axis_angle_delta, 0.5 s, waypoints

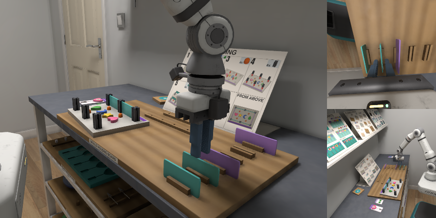R 510 -116 84, -1 0 -100, 96 28 -1, 20. Camera 241 -497 305, 41 86 -29, 90 -43 2

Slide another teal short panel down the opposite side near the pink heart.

position: 0.0 -0.1 -3.4; rotation: -0.16 -0.14 -0.98 0.5; gripper: 1.6
